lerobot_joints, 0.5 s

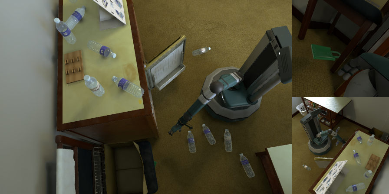R joints -29 47 98 -8 16, 614 338 245, 3 21 -98, 95 29 9, 72, tips 15 3 125, 21 90 125, 4 91 125. Torso joints 17. Base. Camera 716 630 2001, 7 -36 -93, -99 11 -12
{"j1.pos": -29.3, "j2.pos": 47.1, "j3.pos": 97.8, "j4.pos": -8.4, "j5.pos": 15.8, "grip.pos": 75, "thumb_x.pos": 15.3, "thumb_y.pos": 3.3, "thumb_z.pos": 124.7, "index_x.pos": 21.4, "index_y.pos": 90.1, "index_z.pos": 125.5, "middle_x.pos": 3.8, "middle_y.pos": 90.8, "middle_z.pos": 125.0, "t1.pos": 16.9, "forward.pos": 0.0, "left.pos": 0.0, "turn_left.pos": 0.0}

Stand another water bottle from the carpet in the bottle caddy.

{"j1.pos": -41.9, "j2.pos": 44.6, "j3.pos": 105.6, "j4.pos": -7.2, "j5.pos": -7.0, "grip.pos": 75, "thumb_x.pos": 15.4, "thumb_y.pos": 3.0, "thumb_z.pos": 124.7, "index_x.pos": 21.4, "index_y.pos": 90.1, "index_z.pos": 125.5, "middle_x.pos": 3.8, "middle_y.pos": 90.8, "middle_z.pos": 125.0, "t1.pos": 16.9, "forward.pos": -0.1, "left.pos": 0.0, "turn_left.pos": 0.0}
